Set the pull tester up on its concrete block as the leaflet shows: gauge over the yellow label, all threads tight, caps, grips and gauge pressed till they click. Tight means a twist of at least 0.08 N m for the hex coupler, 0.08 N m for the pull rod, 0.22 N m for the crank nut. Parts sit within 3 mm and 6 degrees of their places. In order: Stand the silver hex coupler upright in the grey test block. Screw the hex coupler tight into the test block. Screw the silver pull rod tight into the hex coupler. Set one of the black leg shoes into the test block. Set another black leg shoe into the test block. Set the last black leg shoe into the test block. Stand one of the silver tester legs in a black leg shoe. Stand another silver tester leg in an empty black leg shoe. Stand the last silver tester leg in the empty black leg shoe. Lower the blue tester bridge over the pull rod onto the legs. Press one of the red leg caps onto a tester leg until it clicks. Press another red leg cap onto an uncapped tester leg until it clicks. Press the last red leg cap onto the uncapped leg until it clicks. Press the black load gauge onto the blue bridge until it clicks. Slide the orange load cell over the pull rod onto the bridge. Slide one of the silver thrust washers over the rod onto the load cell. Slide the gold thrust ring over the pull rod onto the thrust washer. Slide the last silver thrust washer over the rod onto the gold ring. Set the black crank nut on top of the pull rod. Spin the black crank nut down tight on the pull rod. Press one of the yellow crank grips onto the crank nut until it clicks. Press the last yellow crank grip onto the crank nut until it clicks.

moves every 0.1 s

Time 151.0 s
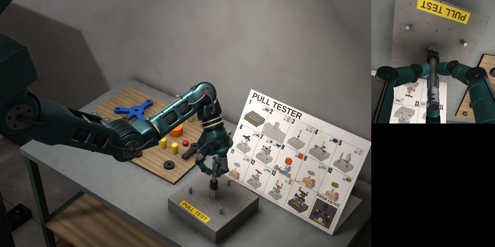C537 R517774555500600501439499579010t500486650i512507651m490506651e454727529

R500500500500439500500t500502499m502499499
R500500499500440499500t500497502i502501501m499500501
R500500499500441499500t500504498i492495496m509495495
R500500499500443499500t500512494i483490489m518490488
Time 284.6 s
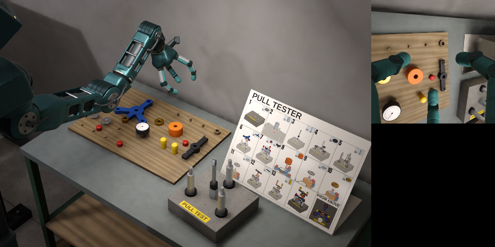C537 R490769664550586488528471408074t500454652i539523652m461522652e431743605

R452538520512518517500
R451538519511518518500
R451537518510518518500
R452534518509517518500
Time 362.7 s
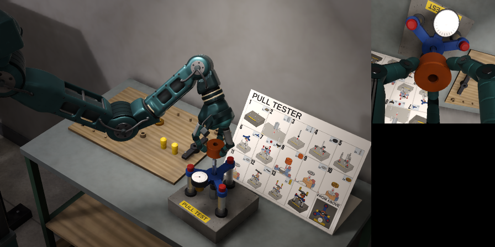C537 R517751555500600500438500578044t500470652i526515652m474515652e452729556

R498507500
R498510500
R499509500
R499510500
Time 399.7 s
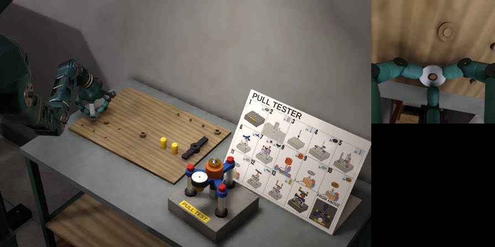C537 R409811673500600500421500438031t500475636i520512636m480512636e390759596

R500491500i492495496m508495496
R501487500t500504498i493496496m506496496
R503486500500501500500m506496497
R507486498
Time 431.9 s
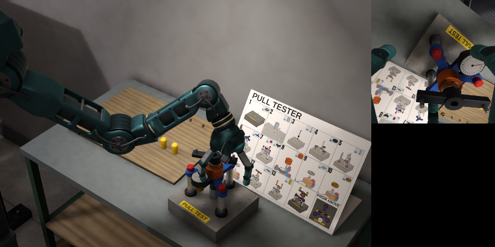C537 R524760537500600500421500561120t500433652i558533653m438536652e452732544

R480500474m503498500
R472500482m504498501
R468500494m504498501
R467500507m504498501
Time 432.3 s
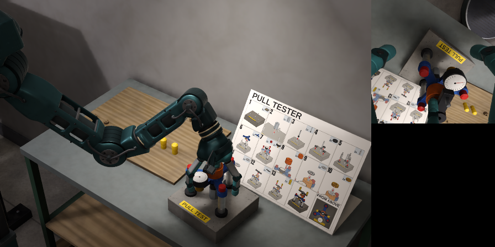C537 R514760529501600500421500561118t500433652i558533653m441534653e445739540

R472500519
R480500525
R490500518
R497501508m498501499
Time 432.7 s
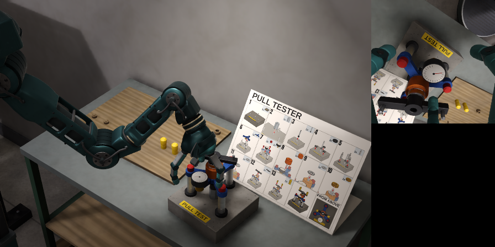C537 R505760537501600500421501561116t500433652i558533653m444532653e440744544

Rm498501499
Rm497502499
hold
Rm497502500
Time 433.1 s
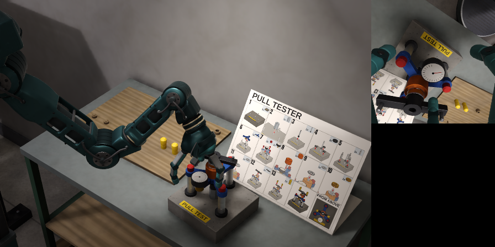C537 R505760537500600500421500561117t500433652i558533653m443533652e440744544

R502500508m497502500
R505500521
R513500528
R522500526m497502500
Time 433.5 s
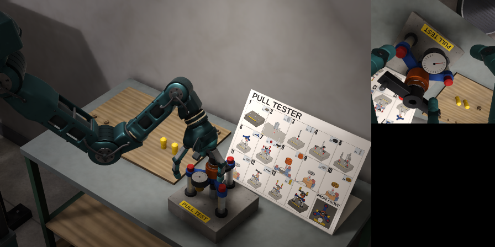C537 R508760543500600500421500561117t500433652i558533653m442533653e442742547

R529500516
R533500503
R531499489
R525499478
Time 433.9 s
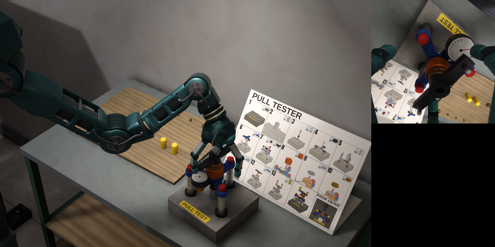C537 R520760546499600500420500561119t500433652i558533653m440535653e449734549

R515499471m500500499
R504499467m501499500
R491500469m503498500
R480500474
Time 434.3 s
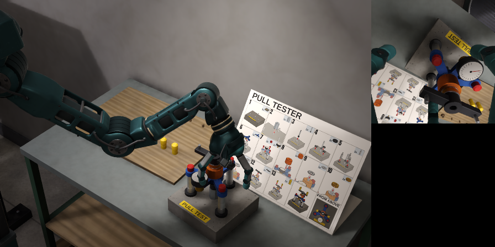C537 R523760534500600500421500561121t500433652i558533653m438536652e451733542

R472500483m505497500
R467500494
R469500505m504498501
R475501513
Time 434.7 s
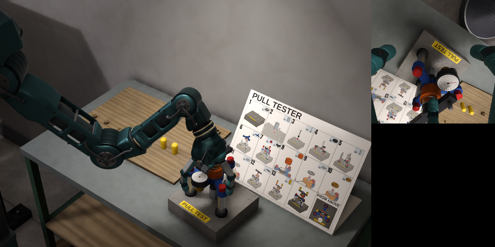C537 R512760529501600500421500561117t500433652i558533653m442533652e443741540

R483501516m500500501
R490501515m498501500
R496500510
R498500505m496502499
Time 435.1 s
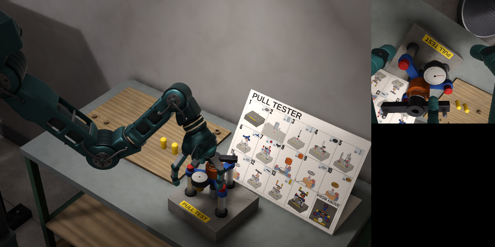C537 R506760535500600500421500561115t500433652i558533653m445532653e440743543

R499500502m495503499
hold
Rm494503499
Rm494504499
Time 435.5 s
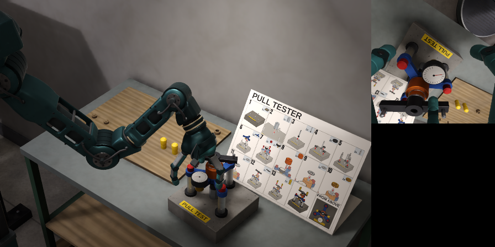C537 R505760535500600500421500561115t500433652i558533653m445532653e440743543

R500500503m493504499
R500500505
R499500507m493504499
R499500508
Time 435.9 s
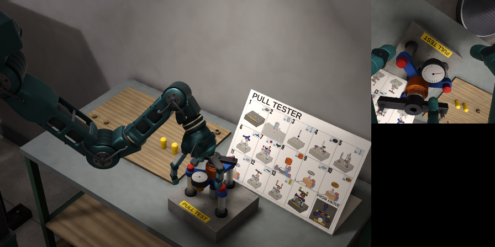C537 R505760536500600500421500561116t500433652i558533653m443533653e440743544

R500500509m493504499
R501500509
R501500508m493504498
Rm493504498
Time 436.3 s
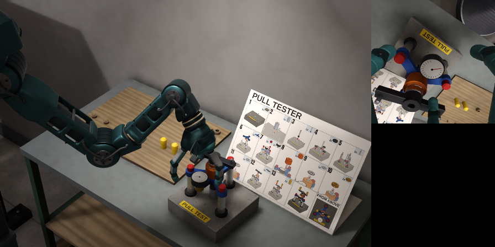C537 R505760539500600500421500561117t500433652i558533653m443533653e440743545

hold
Rm492505498
hold
R501500503m491505498
R502500505
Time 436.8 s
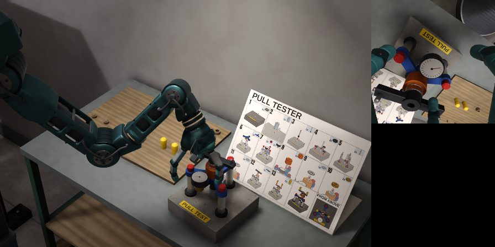C537 R505760539500600500421500561117t500433652i558533653m443533653e440743545

R502500507
R503500508m491505498
hold
R502500505
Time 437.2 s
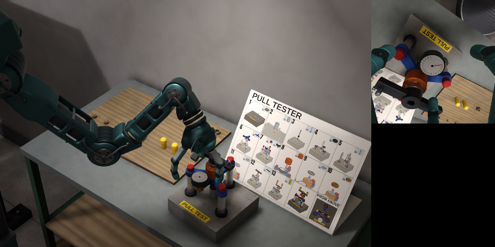C537 R506760541500600500421500561117t500433652i558533653m443533653e440743546

Rm490506498
hold
hold
R502500503
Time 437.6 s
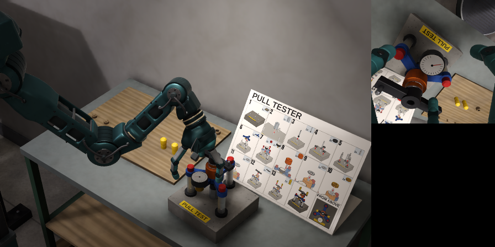C537 R505760541500600500420500561117t500433652i558533653m442533653e440743546

R503500504
hold
R502500504m490506497
hold
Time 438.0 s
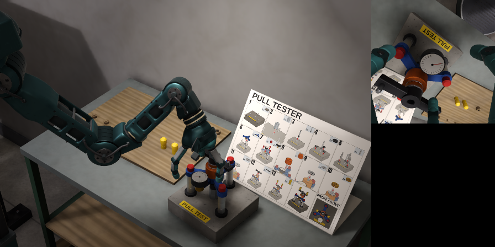C537 R506760542500600500420500560117t500433652i558533653m442533653e441743546

hold
R501500500
R500500497
R500500495
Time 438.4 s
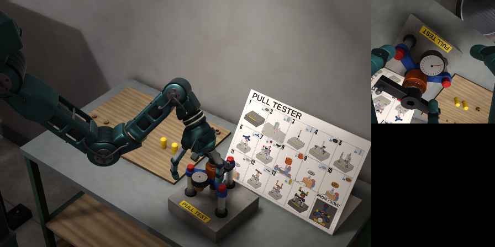C537 R505760541500600500420500560120t500433652i558533653m438536651e440743546

R500498495
R500490497m495503499
R500482499m498501500
R501474502m503498501
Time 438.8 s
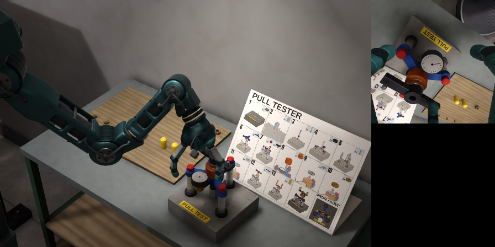C537 R505756540500600500420500561124t500433652i558533653m433539650e442742545

R501472508500499500500t500502500i498499500m506496502
R501482525500496500500t500508500i493496500m511494502
R501496541500493500500t500510500i490494500m513492501
R500505553500491500500i490494500m512493500
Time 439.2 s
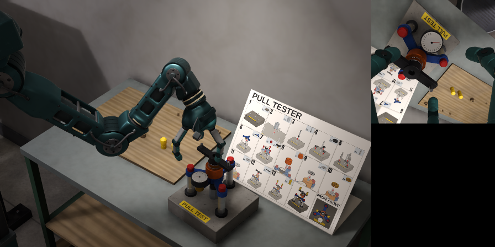C537 R506749552500600500416500555104t500441652i551529653m446531652e445738551

R498508558500490500500t500504500i490494500m511494500
R495509558500490500500t500503500i490494500m511494500
R493509558500490500500t500504500i490494500m511494500
R489509557501490500500t500507500i490494500m511494500
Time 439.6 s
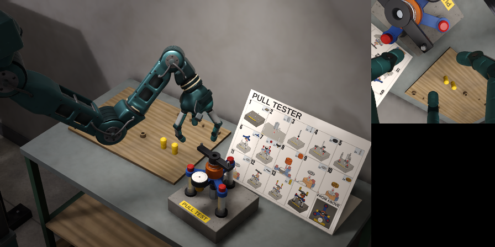C537 R503753576500600499409500542082t500446652i539523653m458524652e442738563

R487509556501491500500t500508500i490494500m510494500
R484509556501491500500t500511500i489494500m510494500
R481508556500490500500t500512500i489494500m510494500
R478510554500490500500t500512500i495497500m510494500
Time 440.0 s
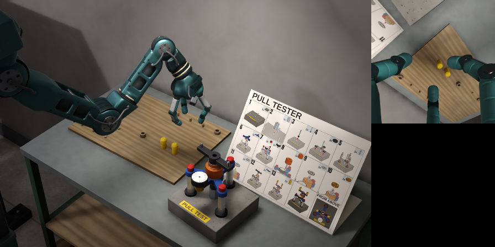C537 R496757600500600499404500529055t500459652i527516653m470517652e436738573

R477513551501491500500t500512500i495497500m504498500
R477523545501492500500t500512500m504498500
R479534538501493500500t500502499i496497498m503498499
R485546525500495500500t500506498i489494496m512493496
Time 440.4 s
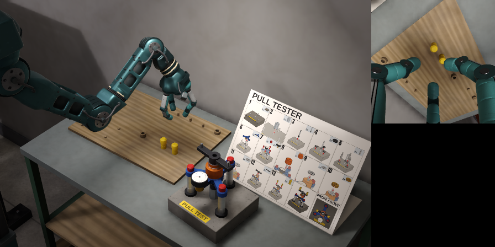C537 R487768618500600500402500518040t500469652i523513652m475514652e428740580

R492553514t500503500i499500500m502499500
R497555505501499500500t500507499i495497498m505497498
R499551501t500499501i505503502m496502502
R500540499t500500501
